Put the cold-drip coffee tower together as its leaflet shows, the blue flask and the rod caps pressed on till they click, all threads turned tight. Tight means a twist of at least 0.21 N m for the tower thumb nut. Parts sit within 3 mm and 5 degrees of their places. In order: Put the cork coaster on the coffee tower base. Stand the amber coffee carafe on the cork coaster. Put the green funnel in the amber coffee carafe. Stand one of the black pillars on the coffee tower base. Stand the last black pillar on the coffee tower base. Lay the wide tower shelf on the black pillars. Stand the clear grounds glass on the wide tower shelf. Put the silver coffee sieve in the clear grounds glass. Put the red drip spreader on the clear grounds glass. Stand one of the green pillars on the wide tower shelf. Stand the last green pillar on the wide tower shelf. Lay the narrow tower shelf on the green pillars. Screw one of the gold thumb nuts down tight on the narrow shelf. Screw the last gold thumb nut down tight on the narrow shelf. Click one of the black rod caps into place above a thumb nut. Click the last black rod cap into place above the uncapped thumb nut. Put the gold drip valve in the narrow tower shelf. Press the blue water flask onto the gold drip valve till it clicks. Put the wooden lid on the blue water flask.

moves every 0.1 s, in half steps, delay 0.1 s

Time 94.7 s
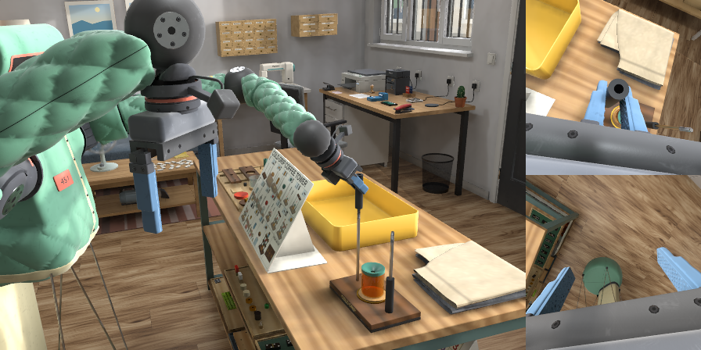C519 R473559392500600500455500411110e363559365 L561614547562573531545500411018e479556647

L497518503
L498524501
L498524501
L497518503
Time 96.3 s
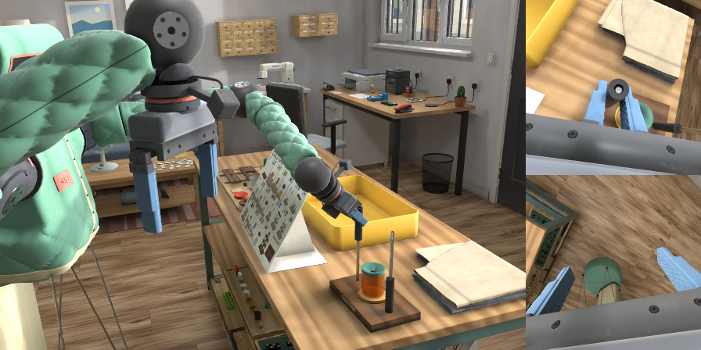C519 R473559392500600500455500411110e363559365 L561640547561573531545500411018e482570645

L497566503
L497570503
L500564503
L498560504500500500500
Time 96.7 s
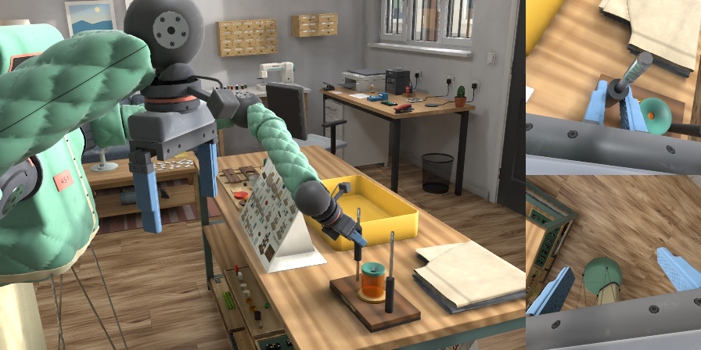C519 R473559392500600500455500411110e363559365 L561655547562573531545500411018e482578643

L497552503
L497538503
L497524503
L497514503
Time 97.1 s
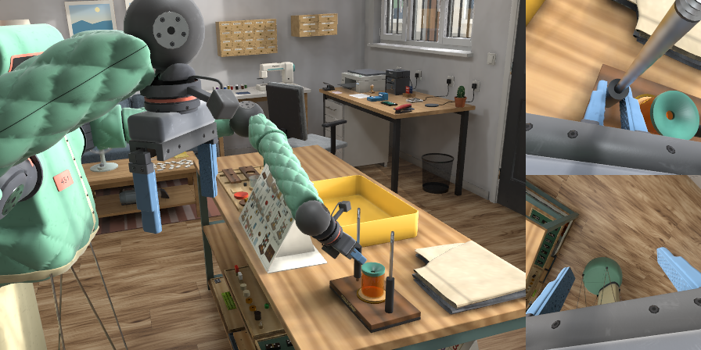C519 R473559392500600500455500411110e363559365 L561665547562573531545500410018e483583642

L498512504
hold
L497500503
hold
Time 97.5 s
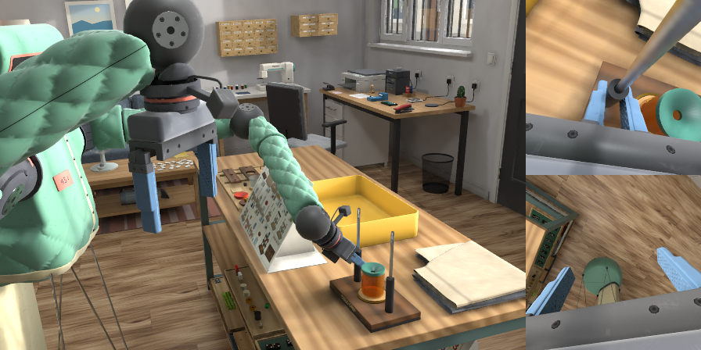C519 R473559392500600500455500411110e363559365 L561668547562572531545500410018e483584642

hold
L497500503500500500512
hold
hold
hold
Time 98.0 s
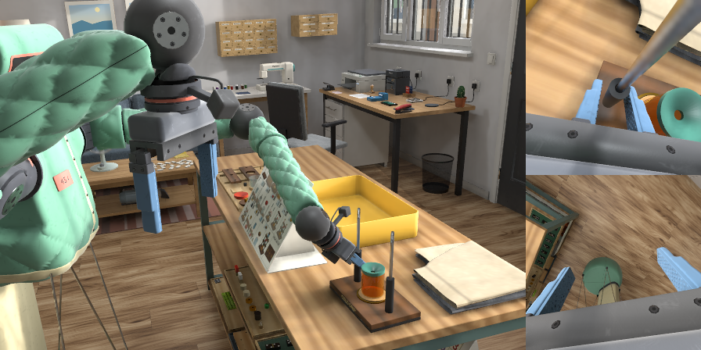C519 R473559392500600500455500411110e363559365 L561668547562572531545500410030e483584642

L498496501
hold
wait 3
L498470501
L498440501
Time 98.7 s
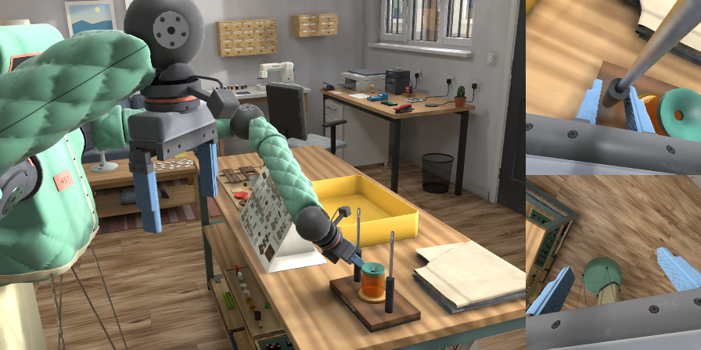C519 R473559392500600500455500411110e363559365 L561666547562572531545500410030e483583642

L497410503
L497394503
L498388501
L500388503
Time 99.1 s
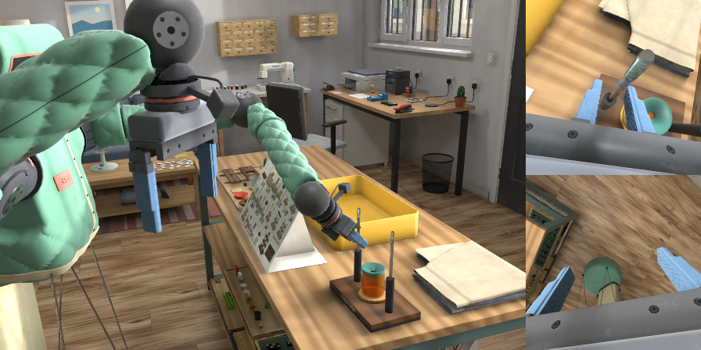C519 R473559392500600500455500411110e363559365 L561645547562572531544500410030e482572645

L500390503
L498390507
L491402523
L483416548
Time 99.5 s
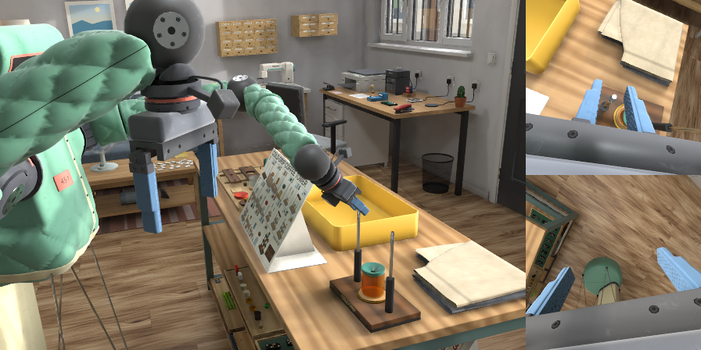C519 R473559392500600500455500411110e363559365 L560623549562572531544500410030e480559649

L477436575500498500500
L471452593500496503540
L467460604497490505540
L464466606495484510540
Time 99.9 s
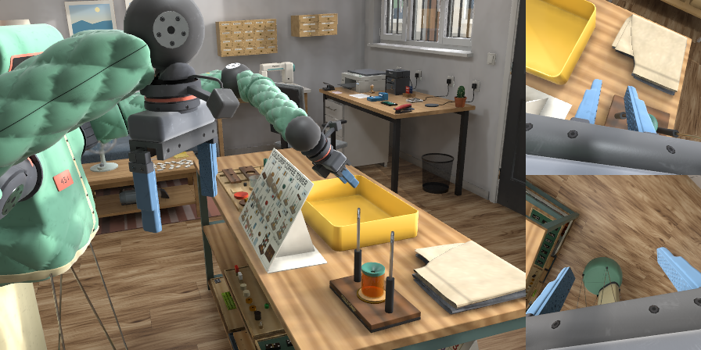C519 R473559393500600500455500411110e363559365 L555612567560574532547500412054e473553666

L463476605495480510527
L463488605495478510500
L463494608495478510500
L463498610493478511500
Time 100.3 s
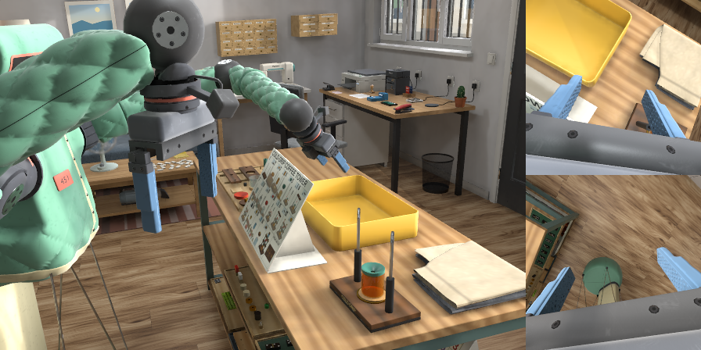C519 R473559392500600500455500411110e363559365 L547608590549579537560500420081e465553684

L461500609492478509500
L463500610492478509500
L461498606492480509500
L461498609494480508500
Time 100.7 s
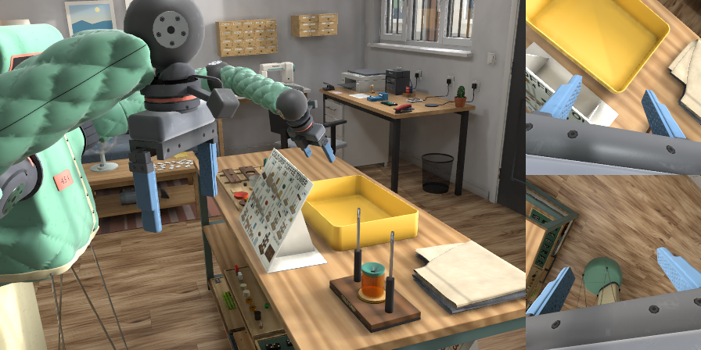C519 R473559393500600500455500411110e363559365 L539609613538584539572500430081e454556701

L461498606492478506500
L463498605491478508500
L463498608491478508500e445514559
L461500606491480508500e443510556
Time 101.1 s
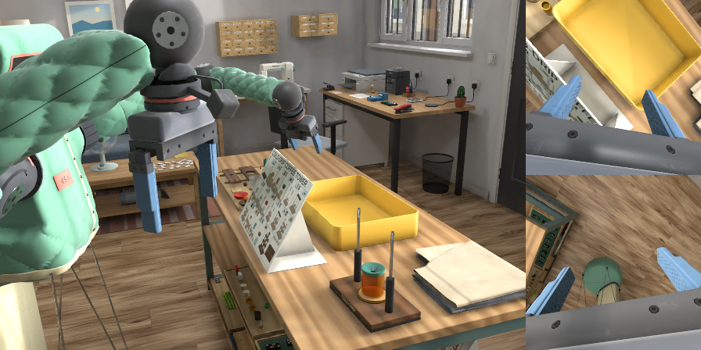C519 R473559392500600500455500411110e363560365 L531609635527588538582500442081e441559717

L461498606491480505500
L465496604491480505500
L463498608490478506500
L463498605490480506500
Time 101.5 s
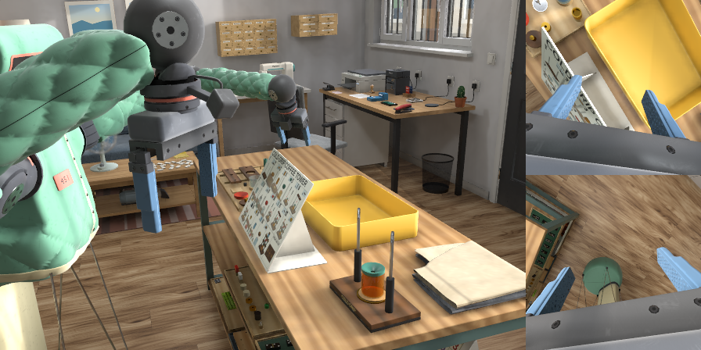C519 R473559392500600500455500411110e363560365 L524609658518592535590500456081e425563730

L465498604491480505500e438514542
L464498606491478505500e440514538
L465498604490480503500e439518536
L463502605490480503500e439520533
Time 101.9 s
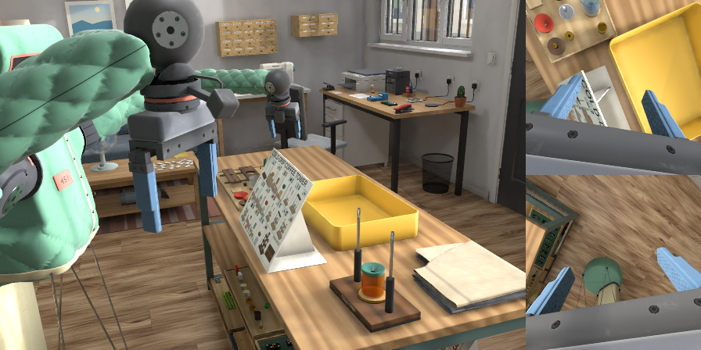C519 R473559392500600500455500411110e363560365 L516609680510595530595500470081e409566740

L463508605490480503500e439520530
L466520599490480503500e445520525
L468532595490480501500
L467542594490482501500
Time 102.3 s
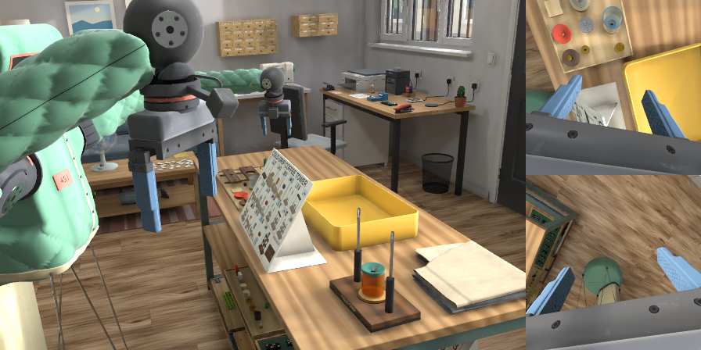C519 R473559393500600500455500411110e363560365 L509613702504597523599500484081e394571747

L467548594490482501500
L468546592490482501500
L467546594490482501500
L468546592490482501500
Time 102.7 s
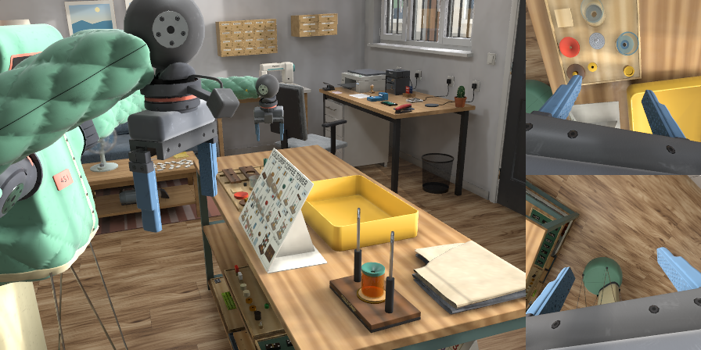C519 R473559393500600500455500411110e363560365 L502624722500599516600500498081e381577751

L468546592492480499500
L468546592492480499500
L470546591490482498500
L470546591490482498500
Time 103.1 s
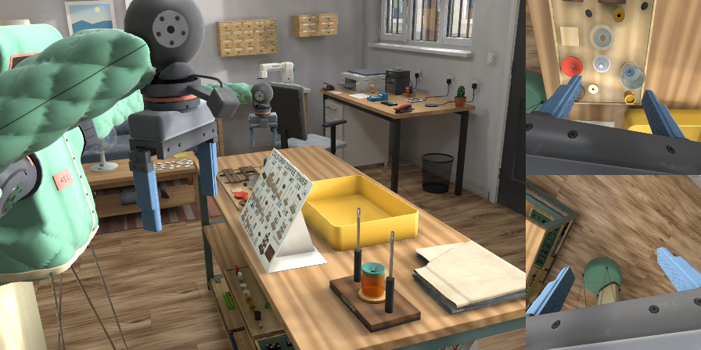C519 R473559393500600500455500411110e363559365 L496635742499600508599500512081e371580753

L470544591490482498500
L470544588490484498500
L468544592493486498500
L470544591496488498500
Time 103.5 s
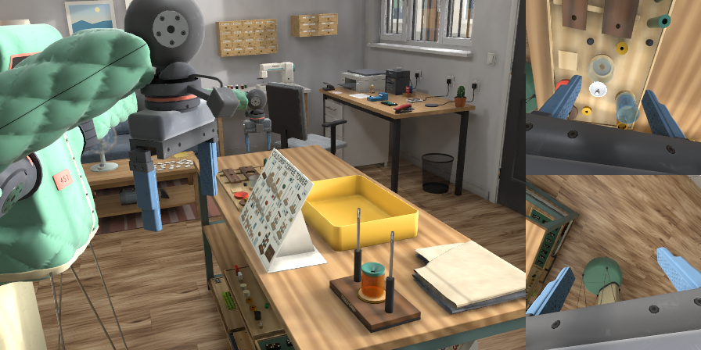C519 R473559393500600500455500411110e363559365 L490645762499600501597500524081e364582754

L470544594
L470542588
L474536577
L476532568
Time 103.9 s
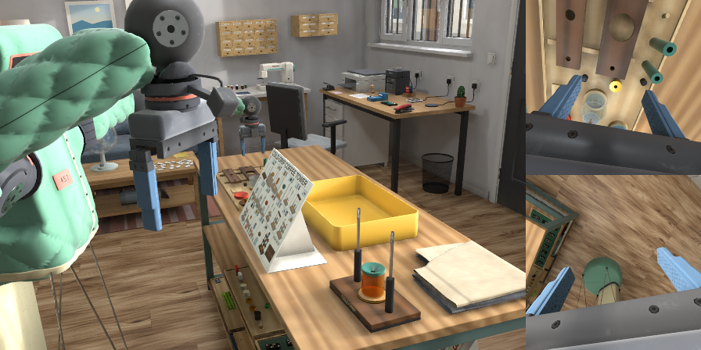C519 R473559393500600500455500411110e363559365 L484655782500600500596500527081e361583754

L483520545
L489512530
L496502511
hold
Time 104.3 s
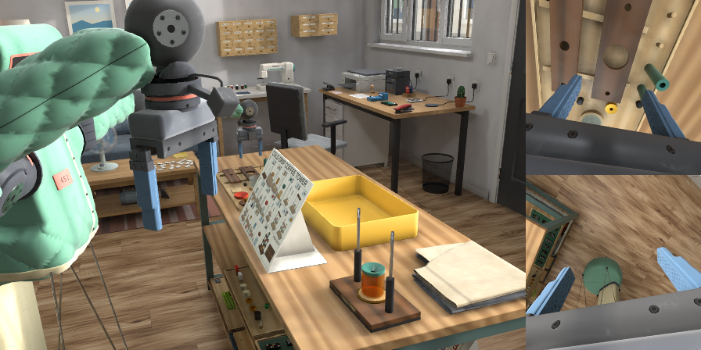C519 R473559393500600500455500411110e363559365 L482659789500600500596500527081e361583754

L497496497
hold
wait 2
L500496497
L500496494
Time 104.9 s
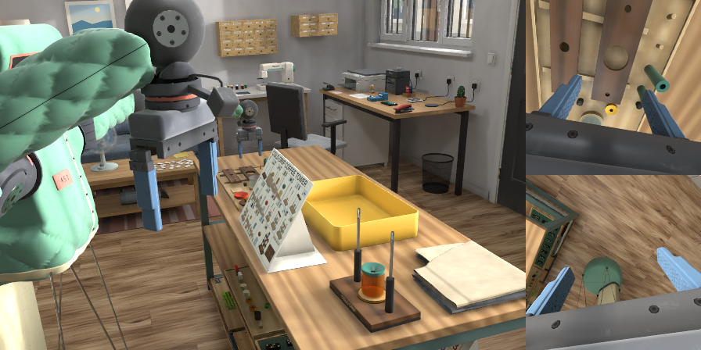C519 R473559393500600500455500411110e363559365 L481659789500600500596500527081e361583754

hold
hold
L497518497
L497544497
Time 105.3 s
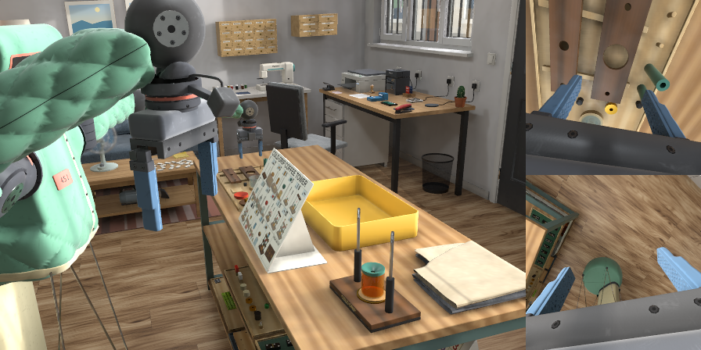C519 R473559393500600500455500411110e363559365 L482660788500600500596500527081e362583754

L499560498
L499564498500498500500
L496560498
L497552497
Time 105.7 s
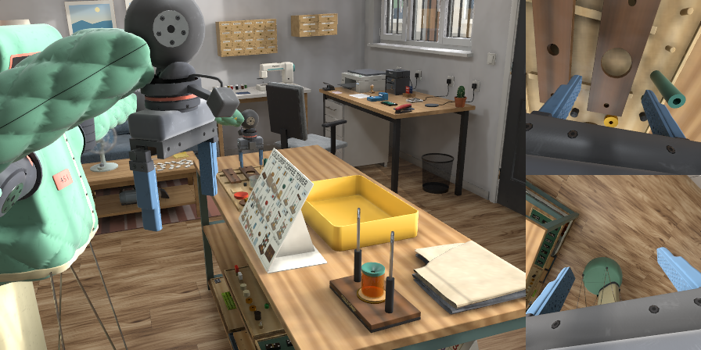C519 R473559393500600500455500411110e363559365 L482674788499600500596500528081e365585754

L497536497
L499522498
L497508500
hold
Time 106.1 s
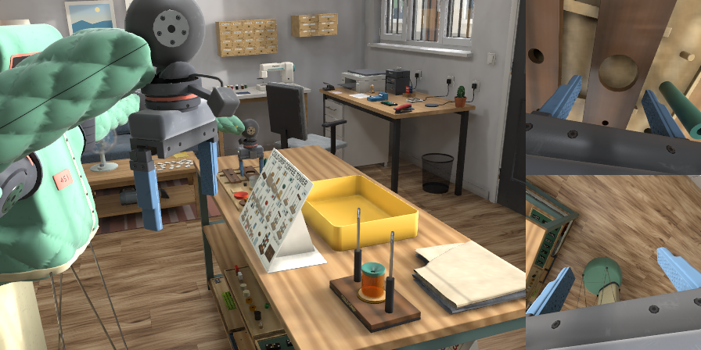C519 R473559393500600500455500411110e363559365 L482682788500600500596500528081e367586754

hold
L499496498500500500460
L499496498500500500460
L499496498500500500460
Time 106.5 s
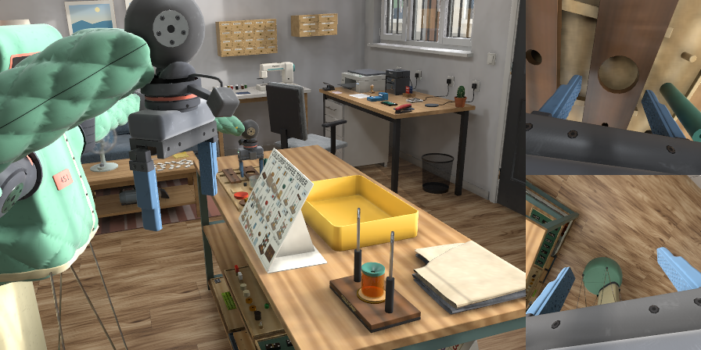C519 R473559393500600500455500411110e363559365 L482682788500600500596500528066e367586754

L499496498500500500490
L499494498500500500490
L497480497500500500490
L496466498
L497466500
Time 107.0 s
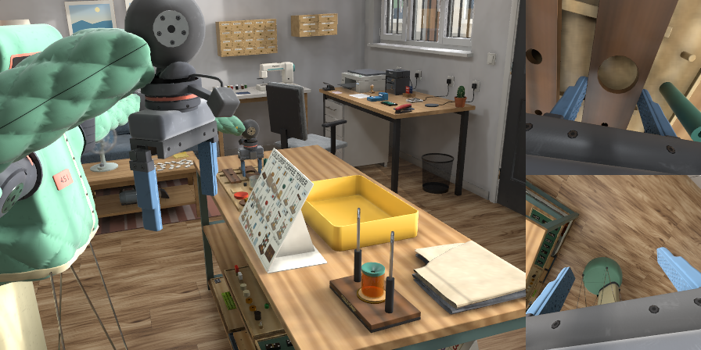C519 R473559393500600500455500411110e363559365 L482680788500600500596500528066e366585754

L499470498
hold
L499492498
L499496498
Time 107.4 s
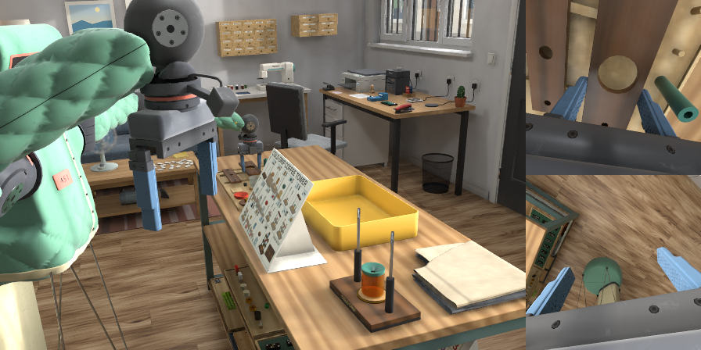C519 R473559393500600500455500411110e363559365 L482675788500600500596500528066e365585754

hold
L499490498
L499468498
L499440496
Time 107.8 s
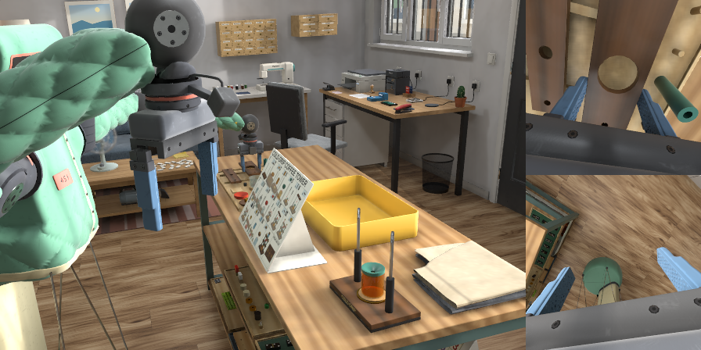C519 R473559393500600500455500411110e363559365 L482675788499600500596501528066e364585754

L501416483
L505404469
L514410446
L523424422
